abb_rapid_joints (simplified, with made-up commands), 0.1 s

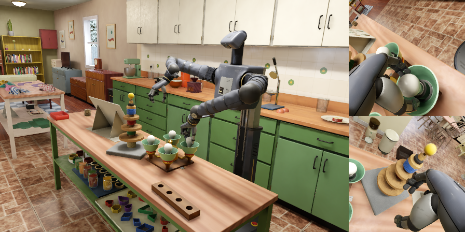R joints 111 53 -105 126 -116 77 -97, 497 -188 330, 0 0 -100, 99 -10 0, 55, tips 14 12 124, 24 82 125, 6 82 125, -10 40 66, -22 39 60. L joints 91 45 -118 113 106 -34 -44, 406 91 144, 0 1 -100, 9 100 1, 54, tips 15 -12 124, 23 -81 125, 6 -81 126, -10 -40 65, -21 -39 59. Torso joints 743. Base. Camera 1110 1330 663, -42 -87 -26, -90 43 3
T_ROB_R: MoveAbsJ [110.6,53.1,-105.1,126.0,-115.8,77.3,-97.3], v10, fine, tool0;
T_ROB_R: g_MoveTo 54.7;
T_ROB_R: Set_thumb [14.4,11.9,124.1];
T_ROB_R: Set_index [23.6,81.7,124.8];
T_ROB_R: Set_middle [6.3,81.6,125.0];
T_ROB_R: Set_ring [-9.8,40.2,66.0];
T_ROB_R: Set_little [-21.6,38.8,59.8];
T_ROB_L: MoveAbsJ [90.9,44.9,-118.3,112.6,106.3,-33.5,-43.8], v10, fine, tool0;
T_ROB_L: g_MoveTo 53.7;
T_ROB_L: Set_thumb [14.9,-12.5,124.2];
T_ROB_L: Set_index [23.3,-81.1,125.5];
T_ROB_L: Set_middle [6.4,-81.3,125.7];
T_ROB_L: Set_ring [-9.6,-40.0,65.3];
T_ROB_L: Set_little [-21.1,-38.9,59.5];
Set_torso [742.5];
Set_base [0.0,0.0,0.0];

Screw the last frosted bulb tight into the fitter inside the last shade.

T_ROB_R: MoveAbsJ [110.7,53.0,-105.0,126.0,-115.7,77.5,-97.3], v10, fine, tool0;
T_ROB_R: g_MoveTo 55.1;
T_ROB_R: Set_thumb [14.1,11.9,124.1];
T_ROB_R: Set_middle [6.3,81.4,125.5];
T_ROB_R: Set_ring [-9.8,40.3,65.8];
T_ROB_R: Set_little [-21.4,38.8,59.8];
T_ROB_L: MoveAbsJ [94.0,46.3,-123.2,118.1,86.6,-25.7,-13.5], v300, fine, tool0;
T_ROB_L: g_MoveTo 53.9;
T_ROB_L: Set_thumb [14.8,-12.6,124.2];
T_ROB_L: Set_index [23.3,-81.0,125.5];
T_ROB_L: Set_ring [-9.6,-40.4,65.7];
T_ROB_L: Set_little [-21.0,-39.6,58.6];
